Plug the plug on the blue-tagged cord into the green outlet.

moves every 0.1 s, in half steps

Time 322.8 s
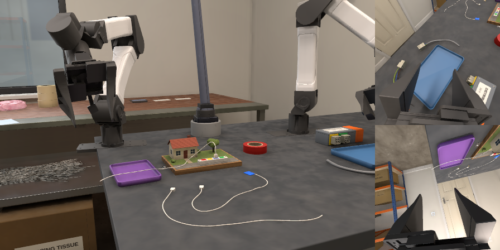C511 R452526412534562430592494540075 L620528438461562432435534568075

R500500500500500500496
R511504495504502501500
R527510489512506503493
R547516476523510506500
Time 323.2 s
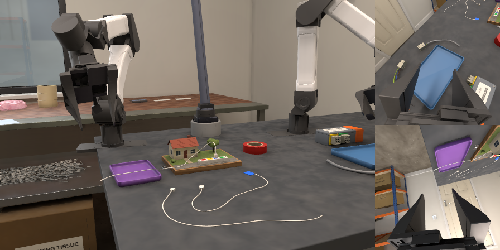C511 R456529411532568434593493537065 L620528438461562432435534568075

R566516462527514506494
R581516451529516507500
R588516451530518508493
R591516450530516508500
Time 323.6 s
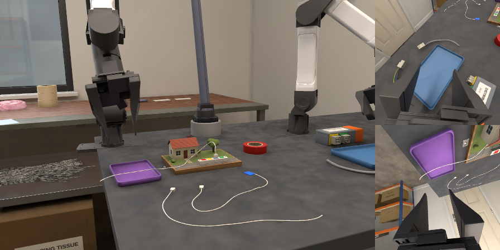C511 R471533402522582447596491525052 L620528438461562432435534568075

R594520452533516508494
R594526457535516509500
R592526460537516510493
R585528466537516510500
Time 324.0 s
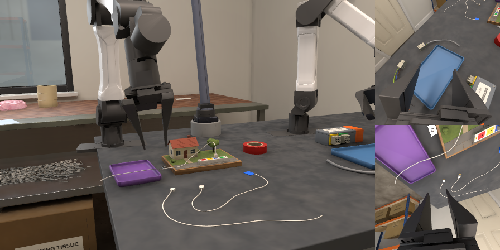C511 R489537393512593465599491512039 L620528438461562432435534568075

R583530466538516508494
R574536472538516508500
R566540477537516510496
R554540483535516509500
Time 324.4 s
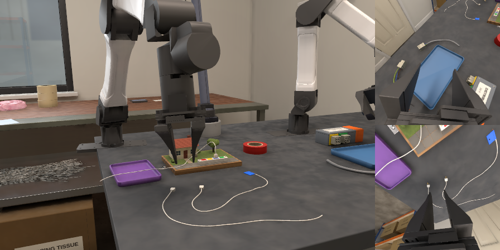C511 R503543387505599486600495499029 L620528438461562432435534568075

R544536488530514508497
R531530494527510506500
R521526497521508504500
R512520501513506502500
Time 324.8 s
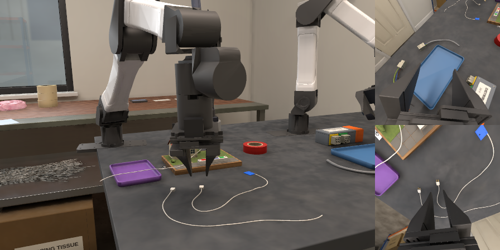C511 R508547385501600501600499492026 L620528438461562432435534568075

hold
hold
R504506501502500501500
hold
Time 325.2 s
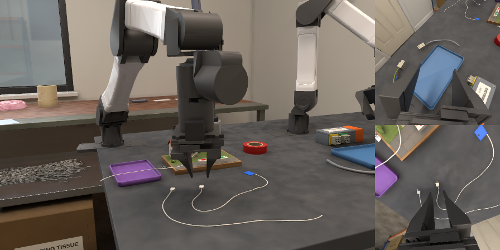C511 R508548385501600502600500492026 L620528438461562432436534569075

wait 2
R502514501
R502522501503502502497
R502530504502502504500
R501536506503502507500
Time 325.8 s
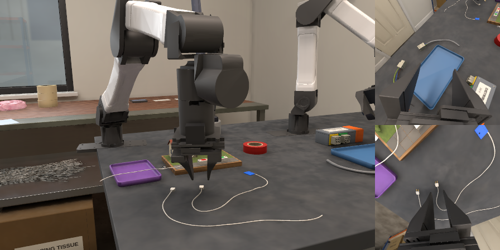C511 R508549385500600502600500491026 L620528438461562432435534568075

R501534506
R501530506
R499520504502500504500
R501516503
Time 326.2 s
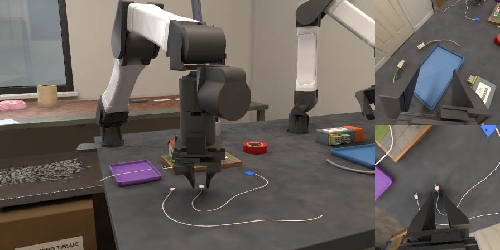C511 R508553385498600503600502491023 L620528438461562432435534568075

hold
hold
hold
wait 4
R508502503498500499494
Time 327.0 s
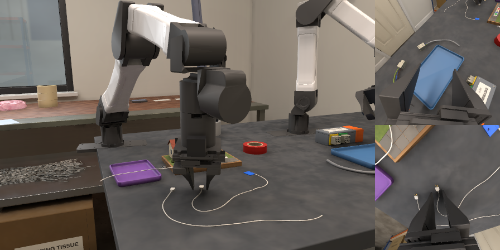C511 R508554385498600503600502491023 L620528438461562432435534568075

R512498503498500496500
R509498504
R508496503
R506496502
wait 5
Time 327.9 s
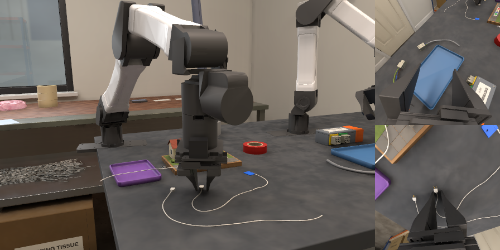C511 R509554385499600503600501491017 L620528438461562432435534568075

R506494502498500499492
hold
hold
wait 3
R510478507494498498500
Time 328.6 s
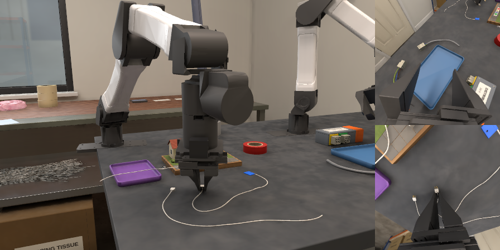C511 R509554385499600503600502491008 L620528438461562432435534568075

R516462516488494497500
R523452527479488496500
R530452537470482494500
R535460548465478495500
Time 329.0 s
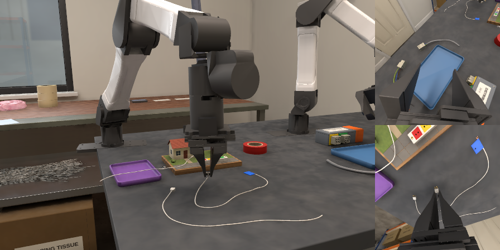C511 R513548390501600491600499499008 L620528438461562432435534568075

R537470556465478495500
R538480559466478497500
R539488557466478497500
R538494554466478497500
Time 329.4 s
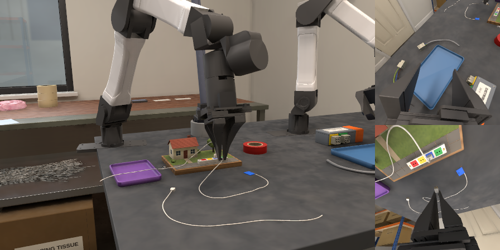C511 R521544401506595469599498515008 L620528438461562432435534568075

R534498549467480495500
R527500539470482494500
R520502528473484497500
R512502518478486497500
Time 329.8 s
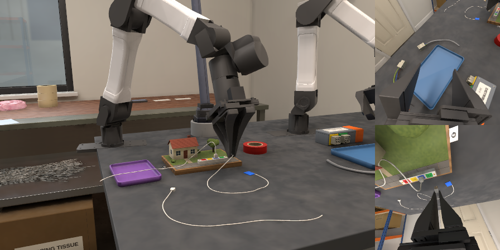C511 R527546409513587453596500527008 L620528438461562432435534568075

R508502510484490499500
R504498505491494499500
hold
hold
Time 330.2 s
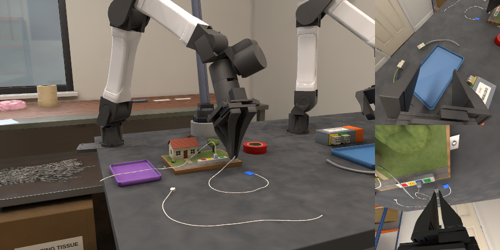C511 R528547410516584448595501531008 L620528438461562432435534568075

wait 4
R502502501497498498500
R501510503495498497500
R499512504
R498510506494496498500
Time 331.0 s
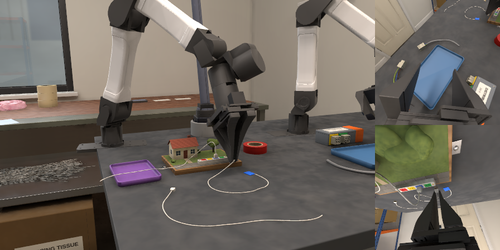C511 R528549411517584448595501531008 L620528438461562432435534568075

R499506504
R497506508498498499500
R493510517505498503500
R487516530512496508500
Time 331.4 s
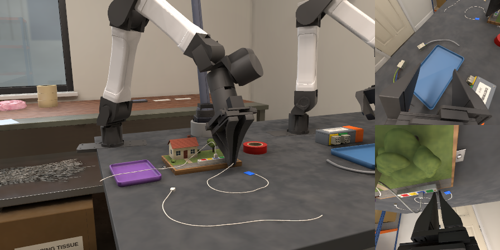C511 R527551412517583447595501532008 L620528438461562432435534568075

R478520543518496512500
R469524557523494516500
R464526565528492519500
R459528569529492522500
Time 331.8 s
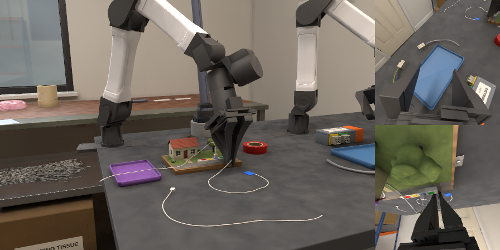C511 R526552414516586451594501533008 L620528438461562432435534568075

R459528569529492522500
hold
hold
R458528570537492524500
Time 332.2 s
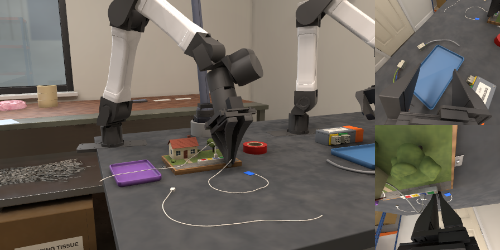C511 R526552414516586451594501533008 L620528438461562432435534568075

R455528574544492527500
R453526577552492527500
R453524581553494528500
R450520585559494530500
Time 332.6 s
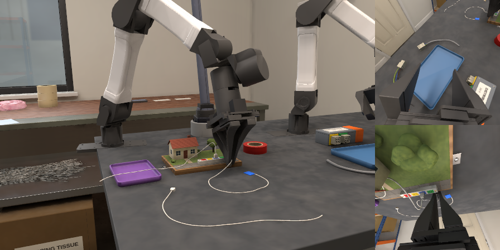C511 R526552414511592462595502532008 L620528438461562432435534568075

R449516586564494533500
R451512588569494534500
R453508589570494535500
R453504589570496532500
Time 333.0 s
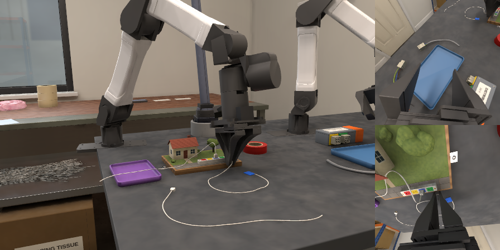C511 R526552415503598482594503533008 L620528438461562432435534568075

R454498587571498531500
R457494586571498531500
R458490585568498531500
R459490583559498527500
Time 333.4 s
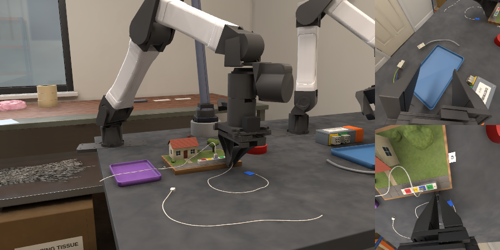C511 R526552415497600502594502533008 L620528438461562432435534569075

hold
hold
R473488559529500514497
R485486533519500508500
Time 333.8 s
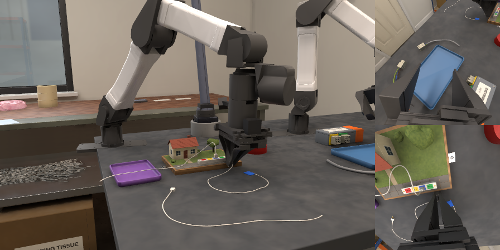C511 R526552415496600504594502533007 L620528438461562432435534568075

R497488508511500502500
R506492487499500497497
R508482488490500493500
R498472496482500491500
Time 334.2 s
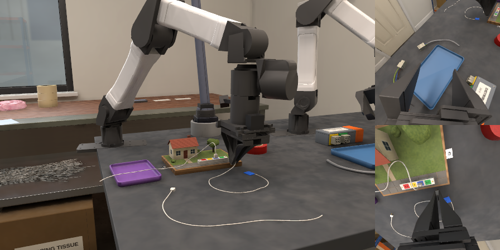C511 R527550413499600499594501533007 L620528438461562432435534569075

R488460507475502488500
R485456519466500487500
R485468526461500486500
R485486526466500487500
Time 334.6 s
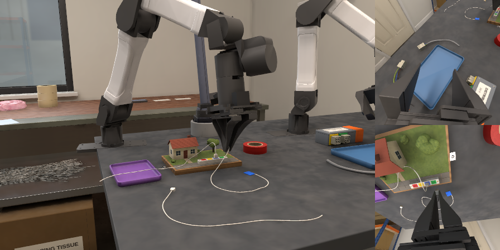C511 R524544416507597477594501533007 L620528438461562432435534568075

R487498516478502493500
R493500507491502496500
hold
hold
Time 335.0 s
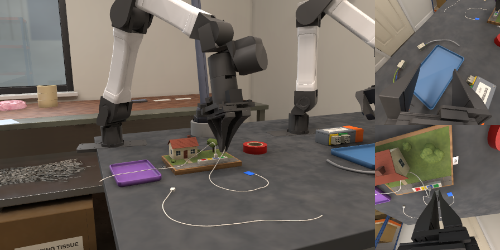C511 R523545417509596472595501532007 L620528438461562432435534568075

hold
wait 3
R502496501489500495500
R502498504480500494500
R501500506478500493500
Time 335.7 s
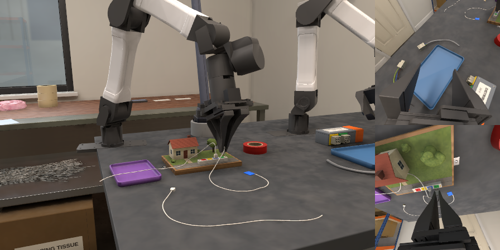C511 R523545418511593465595501532007 L620528438461562432435534568075

R499500504481500492500
hold
hold
hold
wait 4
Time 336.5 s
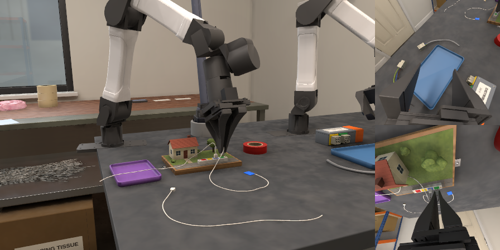C511 R523546418513591460595501533007 L620528438461562432435534568075

R500504500498502499500
R499512502499502502500
R498514503501500503500
R498518499502500504500
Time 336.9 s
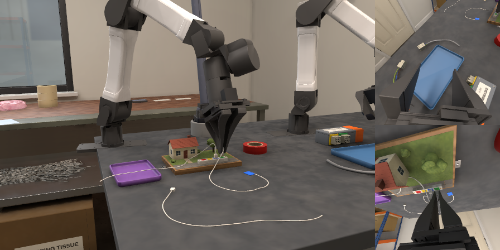C511 R522546418512591460595502532007 L620528438461562432435534568075

R499520502
R498522503502500504500
R490528508504500508500
R482538517509500511500
R470548523512500515500
R461558534515500520500
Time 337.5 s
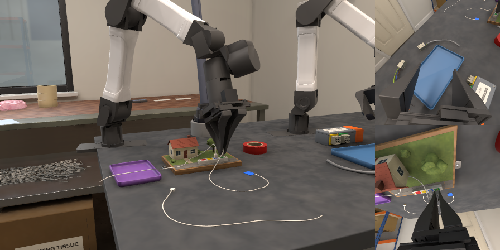C511 R522547419512591460595502533007 L620528438461562432435534568075

R451562537518500524500
R445566543521500526500
R443568541
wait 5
R465542527515500517500
R485520512506500509500
R494512501502500504500
R498508489501500503500
R502506487497500501500
R503506481494502501500
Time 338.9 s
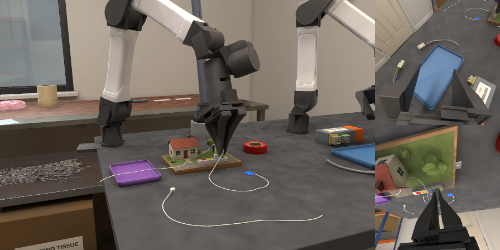C511 R522547418512591460595502532007 L620528438461562432435534568075

R504506476
R503506473493504500500
R501510474493504503500
R496518478495504504500
R486534493502502508500
R473550511510500514500
R461564527517500518500
R453572538520500523500
R449574540522500524500
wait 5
R470546523513500516500
R487522508507500507500
R495514497502500504500
R501508488501500503500
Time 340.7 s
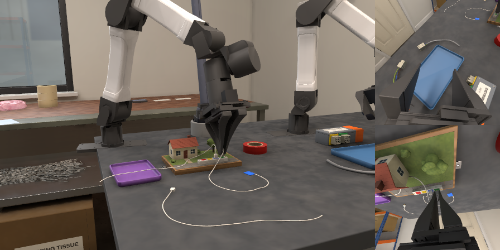C511 R522547418512591460595502533007 L620528438461562432435534568075

R501506484497502501500
R503506478496502499500
R501506474493502500500
R501506469
R498510470493504503500
R495518475495504504500
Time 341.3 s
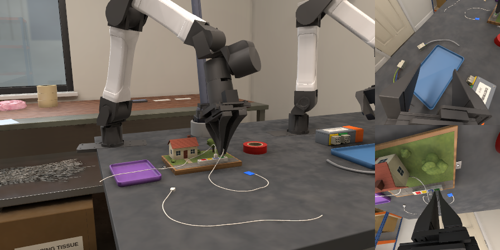C511 R522547418511591461595503532007 L620528438461562432435534568075

R485534490502502508500
R474550507508500513500
R464562522515500520500
R455570535520498523500
R452572535
R452572535520500523500
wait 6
R471544522513500516500
R490520508507500507500
R497512498502500504500
R501508488501500503500
R502508482497502501500
R504506476494502501500
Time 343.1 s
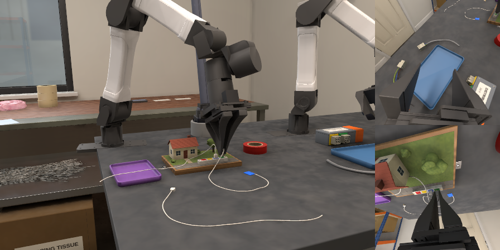C511 R522547418511591461595503532007 L620528438461562432435534568075

R502506472493502500500
R501508469
R498512470492504502500
R495518475495504504500
R485536490502502508500
R474552507507500514500
R464562522514500519500
R457570536520498523500
R454572537
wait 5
R454572537518500524500
R452572535516500523500
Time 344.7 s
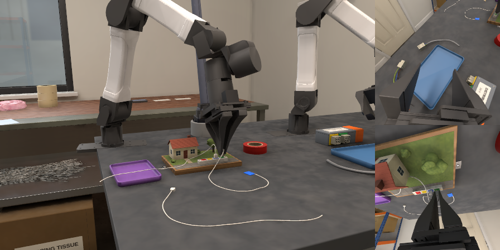C511 R522548419511592462594502533007 L620528438461562432435534568075

R451572534514500522500
R451572534512498522500
R449574533510500524500
R449574533510500524500
